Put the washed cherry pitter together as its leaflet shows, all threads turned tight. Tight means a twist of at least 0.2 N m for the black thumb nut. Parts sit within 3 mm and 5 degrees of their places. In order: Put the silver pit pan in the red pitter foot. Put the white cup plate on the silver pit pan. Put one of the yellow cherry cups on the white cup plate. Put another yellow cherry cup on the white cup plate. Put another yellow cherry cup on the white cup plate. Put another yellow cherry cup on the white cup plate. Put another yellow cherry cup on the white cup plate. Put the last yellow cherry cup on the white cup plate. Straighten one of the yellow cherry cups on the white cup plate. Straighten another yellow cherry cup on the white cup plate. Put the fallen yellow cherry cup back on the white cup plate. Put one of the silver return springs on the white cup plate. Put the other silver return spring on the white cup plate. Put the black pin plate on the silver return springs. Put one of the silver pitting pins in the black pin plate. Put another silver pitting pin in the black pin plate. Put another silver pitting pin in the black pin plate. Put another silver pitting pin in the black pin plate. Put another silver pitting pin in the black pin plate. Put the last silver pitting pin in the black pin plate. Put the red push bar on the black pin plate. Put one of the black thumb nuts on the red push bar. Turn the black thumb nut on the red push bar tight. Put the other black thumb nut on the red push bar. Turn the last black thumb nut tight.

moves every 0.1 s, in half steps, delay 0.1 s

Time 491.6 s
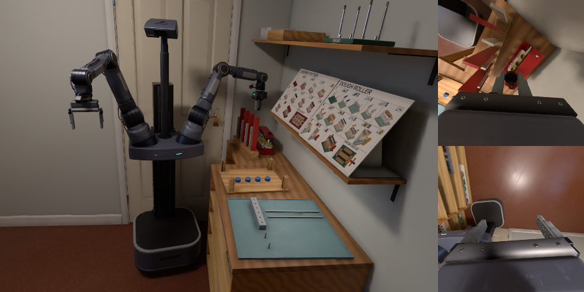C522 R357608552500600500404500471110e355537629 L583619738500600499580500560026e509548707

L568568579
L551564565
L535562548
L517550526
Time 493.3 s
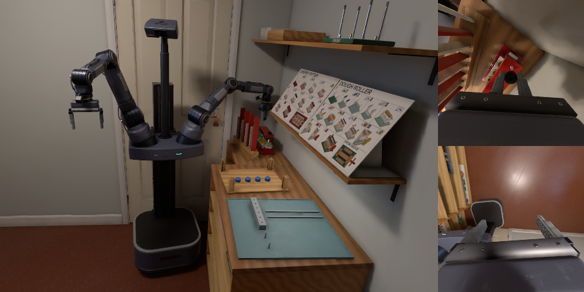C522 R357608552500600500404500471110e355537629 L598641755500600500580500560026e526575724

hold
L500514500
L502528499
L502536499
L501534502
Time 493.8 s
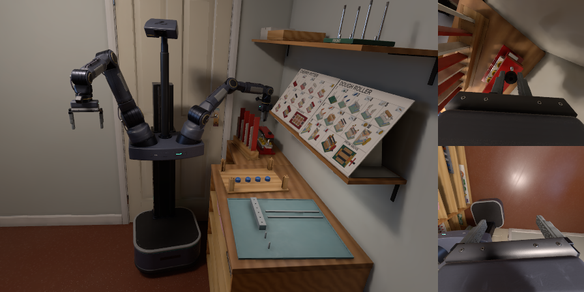C522 R357608552500600500404500471110e355537629 L598645755500600500580500560026e527577724

L500526500
L500514500
L497510499
L498510501
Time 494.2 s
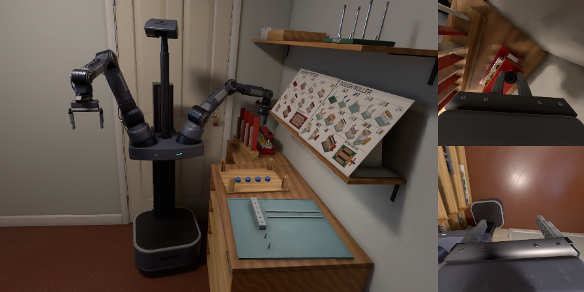C522 R357608552500600500404500471110e355537629 L599650755500600500580500560026e527578725

L498508501
hold
L499498498
hold
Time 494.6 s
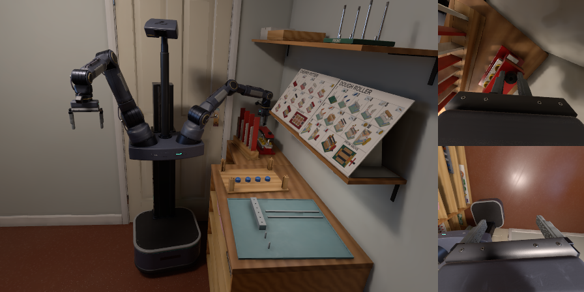C522 R357608552500600500404500471110e355537629 L599652755500600500580500560026e527579726

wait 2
L497504499
L498510501e499510509
L498510501e499512511
hold
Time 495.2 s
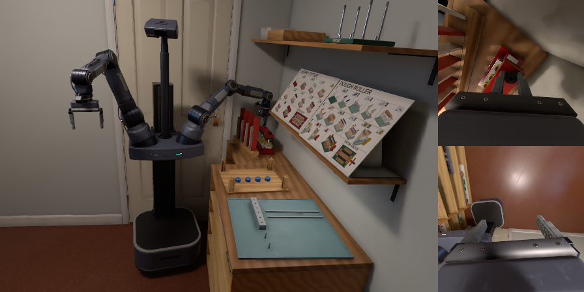C522 R357608552500600500404500471110e355537629 L599653755500600500580499560026e527579726

L497500499
hold
hold
L497500499501520502500
L497500499501546502500
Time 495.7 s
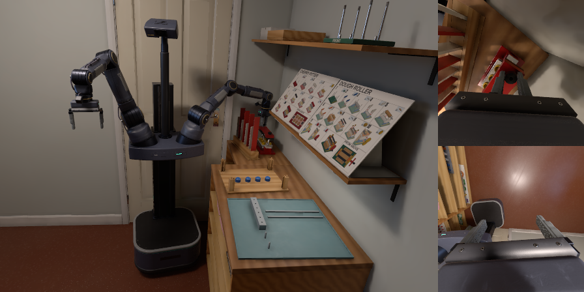C522 R357608552500600500404500471110e355537629 L599653755500600501583500556026e527580727

L497500499500574500500
L497500499500594500500
L497500499501604502500
L497500499501606502500
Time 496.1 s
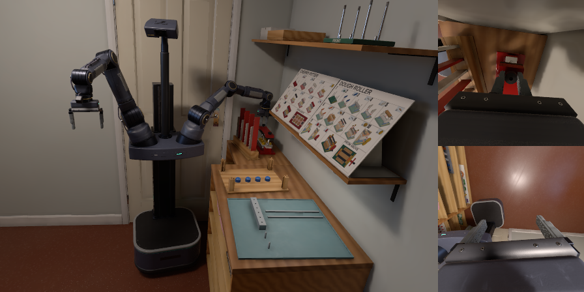C522 R357608552500600500404500471110e355537629 L599653755500600501600500497026e526582729

L497500499499608503500
L497500499499606503500
L496500499500606500500
L496500499500606500500
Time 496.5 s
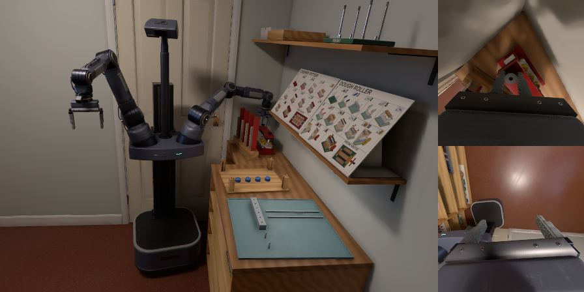C522 R357608552500600500404500471110e355537629 L599653755500600500576500435026e525584730

L496500499501608502500
L496500499501606502500
L496500499501608502500
L497500499500602500510
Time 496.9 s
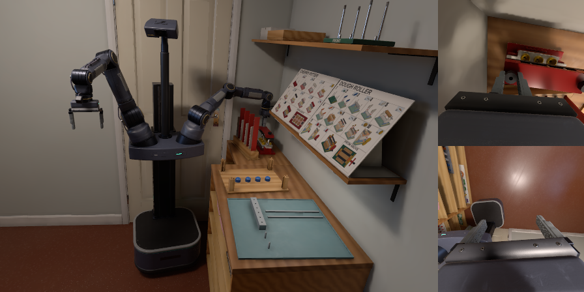C522 R357608552500600500404500471110e355537629 L599653755500600501509501400025e524586732

L500500500500586500500
L500500500500558500500
L499500498500512500500
L499500498500468500500
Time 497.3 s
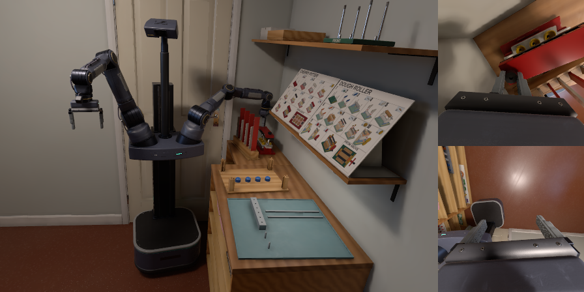C522 R357608552500600500404500471110e355537629 L598653755500600500458500409028e524588733

L500498500500430500500
L498496501500404500500
L497496499500394500500
L499498498500392500500
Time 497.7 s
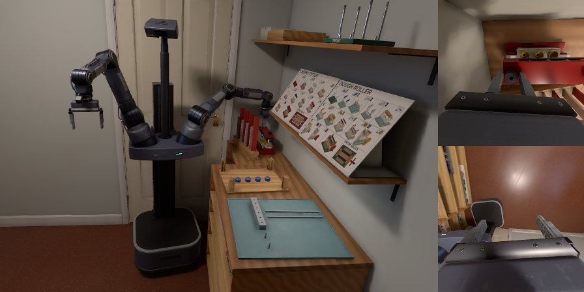C522 R357608552500600500404500471110e355537629 L598653755500600500521500402036e524586732

L500500500499394498500e504484488
L500498500501394497500
L497496499500392500500
L497498499500390500500
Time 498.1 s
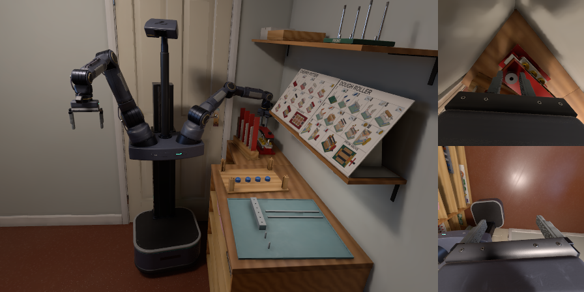C522 R357608552500600500404500471110e355537629 L599653755500600500584500445036e525583730

L498498501500394500500
L499498498499394498500
L498498501500394500500
L498498501500392500500
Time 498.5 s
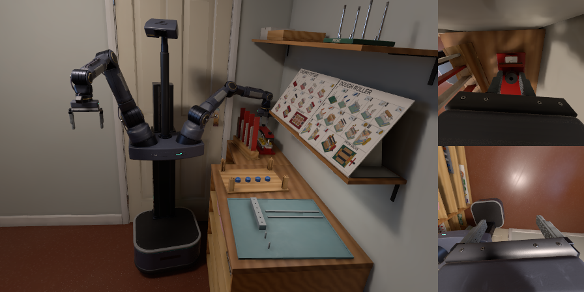C522 R357608552500600500404500471110e355537629 L598653755500600500598500520036e526582728

L499498498500392500500
L499498498502390499500
L498498501502394499500e499496498
L498500501499398498478
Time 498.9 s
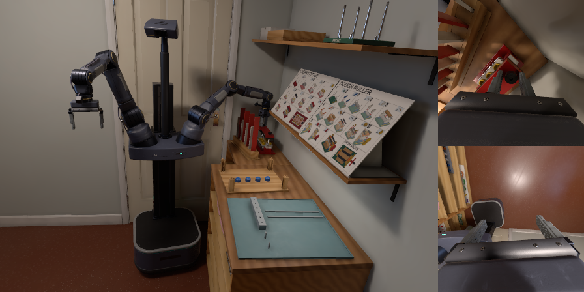C522 R357608552500600500404500471110e355537629 L599653755499600501563500577036e527580726

L498500501499414498500
L497498499500436500500
L499498498500466500500
L499498498500488500500
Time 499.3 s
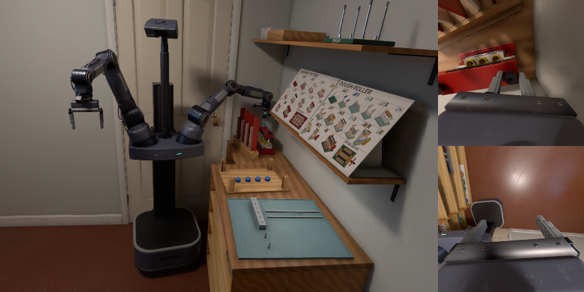C522 R357608552500600500404500471110e355537629 L598653755500600500513500599029e527580726

hold
hold
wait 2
L500498500500522500500
L500498500500548500500
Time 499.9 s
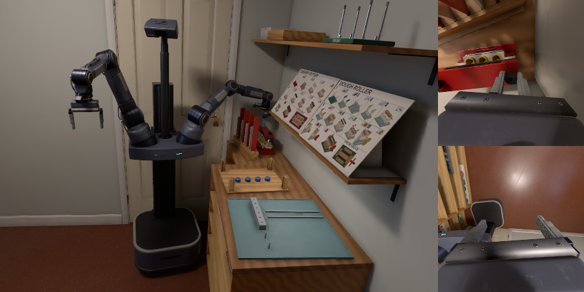C522 R357608552500600500404500471110e355537629 L598653755500600500512500599026e528580726

L500498500500576500500
L500498500500596500500
L499498498500604500500
L497498499500608500500
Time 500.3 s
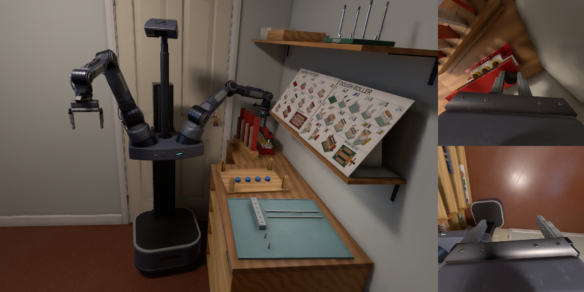C522 R357608552500600500404500471110e355537629 L599653755500600501557500582026e527581727

L497498499500608500500
L497498499500608500500
L497498499500606500500
L497498497500608500500
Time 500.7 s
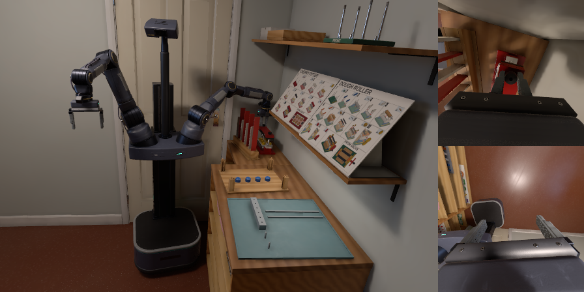C522 R357608552500600500404500471110e355537629 L599653755500600501598500519026e525583730

L497498497501608502500
L497498497501608502500
L495498497499608503500
L495500497499610503500
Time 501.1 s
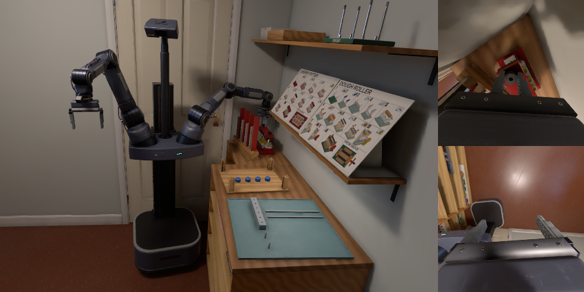C522 R357608552500600500404500471110e355537629 L599653755500600501583500445026e524585731

L495500497501606502500
L496500499501608502500
L496500499501608502500
L494500500501602502510
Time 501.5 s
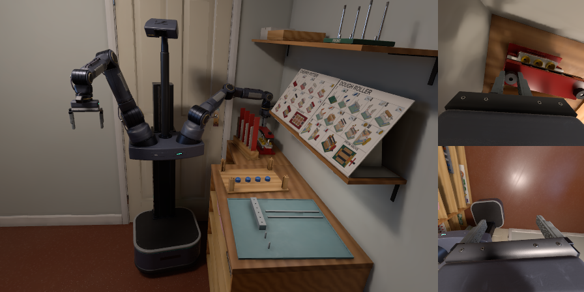C522 R357608552500600500404500471110e355537629 L599654755500600500519500402026e524588733

L494500500501586502509
L494498500501558502500
L494498500500512500500
L497498499500468500500
